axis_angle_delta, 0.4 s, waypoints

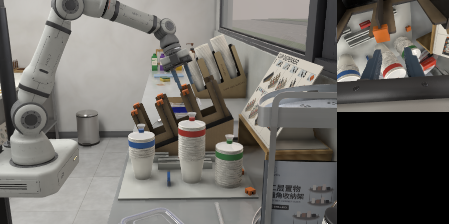R 601 179 304, 36 -29 -89, 92 -6 39, 37. Camera 602 -1214 573, -5 96 -26, 100 5 -1

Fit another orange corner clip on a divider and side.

position: 3.4 -8.8 0.0; rotation: 0.89 -0.10 -0.44 14.3; gripper: 3.8
